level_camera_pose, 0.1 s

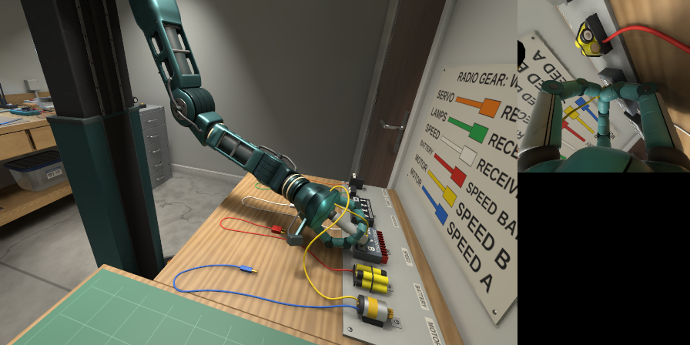R 222 310 363, 81 51 -30, 4 45 89, 3, tips 0 -12 137, 3 2 132, -12 7 137. Base. Camera 353, 2 42 91, 100 -5 0
R556578341581551470504545589003t500500500i500500500m500500500 B500500500

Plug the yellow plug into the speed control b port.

R555579341580553471503544590000t500510493i496498496m513492490
